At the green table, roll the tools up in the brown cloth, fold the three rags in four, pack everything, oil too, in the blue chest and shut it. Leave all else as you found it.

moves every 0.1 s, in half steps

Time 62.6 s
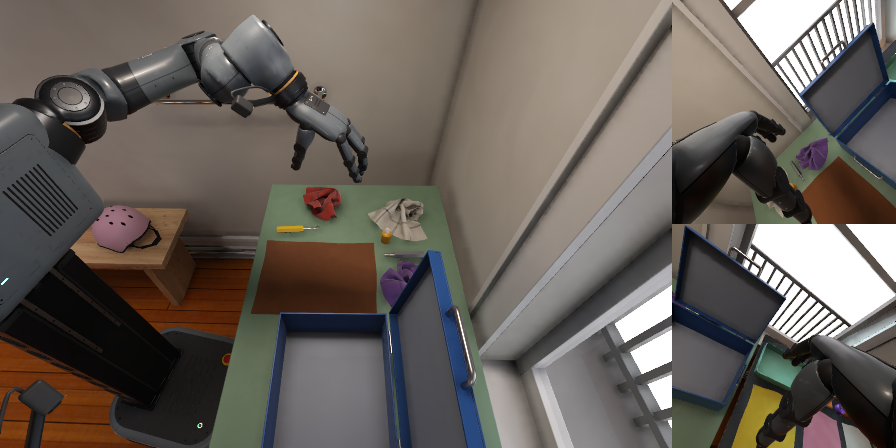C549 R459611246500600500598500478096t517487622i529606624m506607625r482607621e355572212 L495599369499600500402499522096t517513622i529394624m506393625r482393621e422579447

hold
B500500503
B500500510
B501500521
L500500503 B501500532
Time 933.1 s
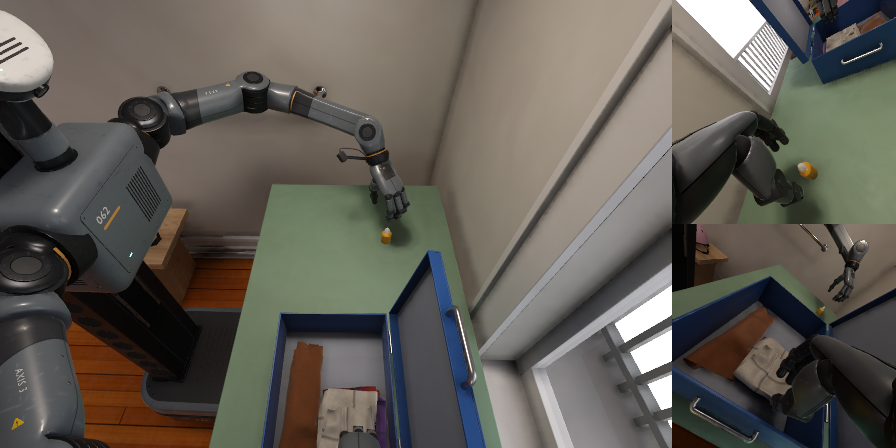C549 R504676264500600494505506600024t517527623i525567625m506567624r486567621e421615255 L530673413500600500445500584060t516491624i527415625m506415624r484415621e441612470

R495464504500506500500
R494464505501510502500
R494464505501512502500
R494464505500512500500
R494466505500510500500
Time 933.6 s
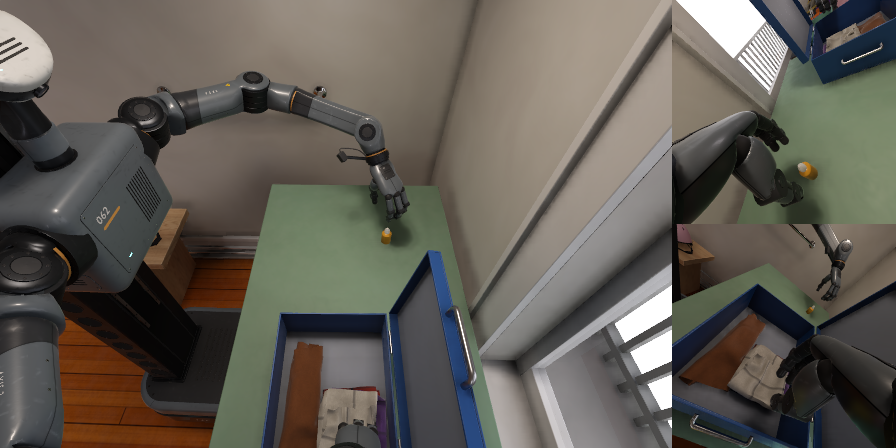C549 R502667265499600494515506599024t517527623i525567625m506567624r486567621e417610251 L530673413500600500445500584060t516491624i527415625m506415624r484415621e441612470

R494468505502510499500
R494470505502512499500
R494470508503512500500
R494470508503512500500e485480492
R496472508502514499500e485478492
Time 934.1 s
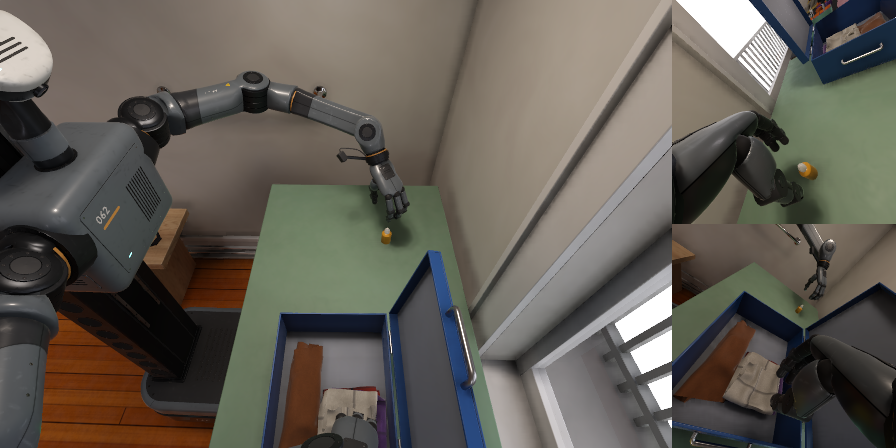C549 R501659267499600496525504597024t517527623i525567625m506567624r486567621e412606249 L530673413500600500445500584060t516491624i527415625m506415624r484415621e441612470

R495474509502514499500 L500500500
R493474511503514500500
R495472509503514500500
R495476509504514499500
R495480509503514497500
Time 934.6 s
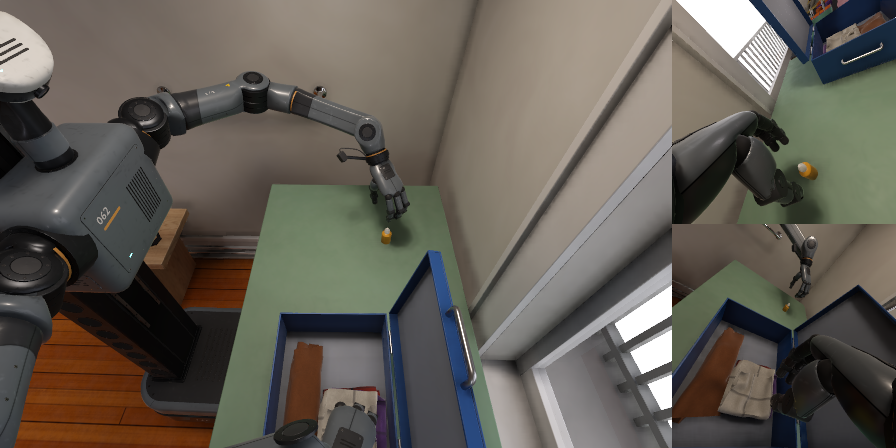C549 R499652270499600498538502592024t517527623i525567625m506567624r486567621e406602247 L530673413500600500445500584060t516491624i527415625m506415624r484415621e441612470

R496484508502512499500
R498486507503510500500
R497488505503508500500
R497494503502506499500
R498496501
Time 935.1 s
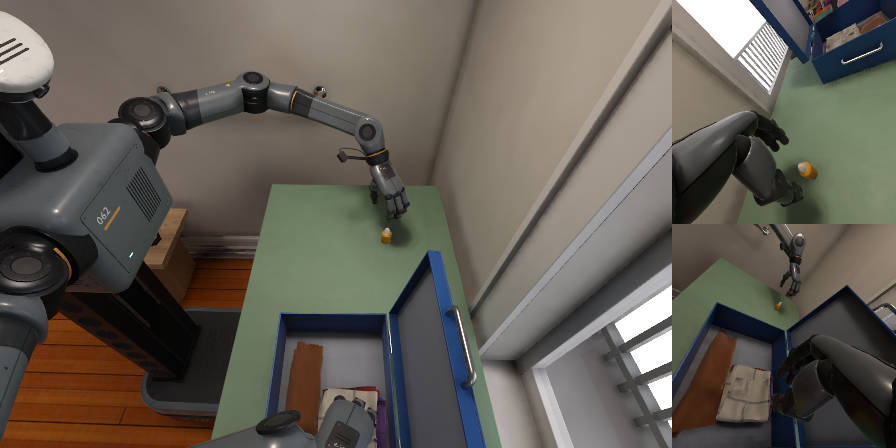C549 R499650272500600500545500589024t517527623i525567625m506567624r486567621e403599246 L530673413500600500445500584060t516491624i527415625m506415624r484415621e441612470

R498498501500502500500
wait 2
R500500500
Rt500497500i500503500m500503500r500503500 Lt500498500i500502500m500503500r500502500
R500496500t500492500i501508500m500508500r499508500 L502502499i500501500m500501500r500504500
R501494502500502500500 L503504497498502501500t501493500i500503500m500502500
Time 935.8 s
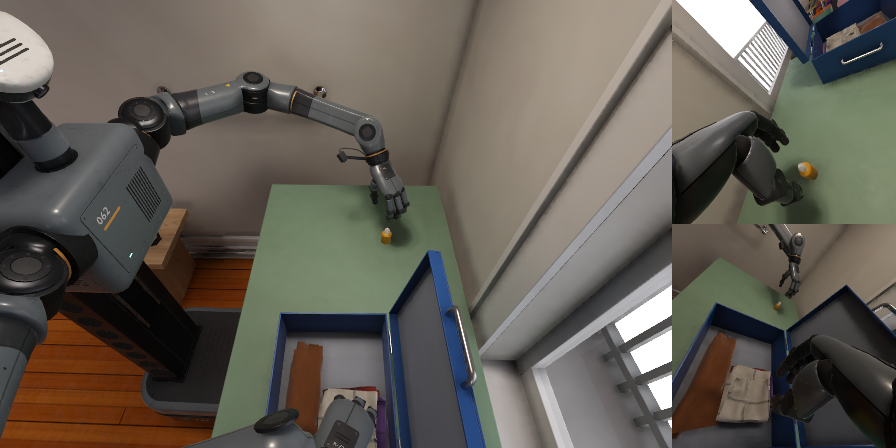C549 R498649272500600500546500589030t517524623i526571625m506571624r485570621e403599246 L531673413500600500445500584057t516490624i527416625m506417624r484417621e441612470

R500490503502506499500 L505508496t500497500i500503500m500502500
R500486503502508499500 L506512495500502500500t500495500i500503500
R500480503502510499500 L506516495500504500500t500501500
R499476506502512499500 L508520494500506500500m500501500
R499470506502514499500 L511522494
